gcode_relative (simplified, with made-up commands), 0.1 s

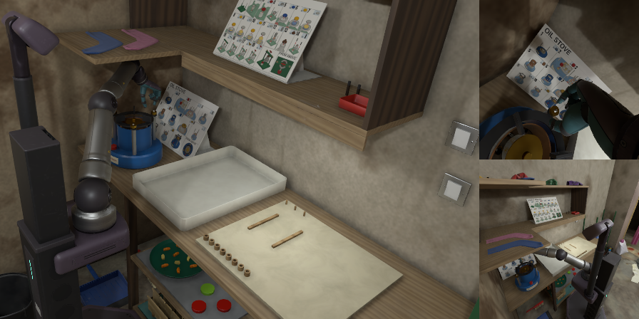R 579 509 254, 0 0 -100, 99 12 0, 23, tips 15 20 124, 14 73 125, 7 44 74, -10 40 66, -21 39 60. Base. Camera -425 -1172 1008, 61 64 -46, 75 -66 9

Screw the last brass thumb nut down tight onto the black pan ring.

G91 G1 X1.0 Y-0.6 Z-0.6 A0.0 B0.0 C3.6 S22.5
